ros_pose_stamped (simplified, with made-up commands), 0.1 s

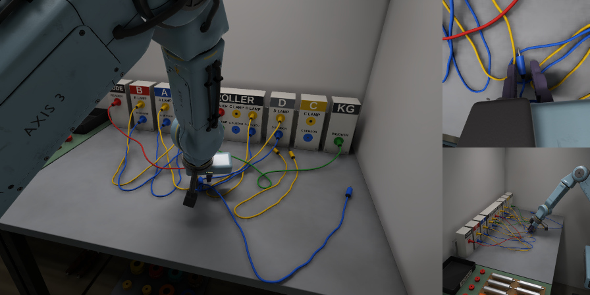R 583 -124 846, 47 18 -86, 36 -93 0, 22. Base. Camera 40 -319 1238, 86 21 -47, 25 -97 1
pose: {position: {x: 0.5834, y: -0.1240, z: 0.8462}, orientation: {x: -0.949, y: -0.178, z: -0.257, w: 0.046}}
gripper: {position: 0.0216}
base: {forward: 0.0000, left: 0.0000, turn_left: 0.000}

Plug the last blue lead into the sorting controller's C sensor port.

pose: {position: {x: 0.5871, y: -0.1230, z: 0.8370}, orientation: {x: -0.949, y: -0.178, z: -0.257, w: 0.046}}
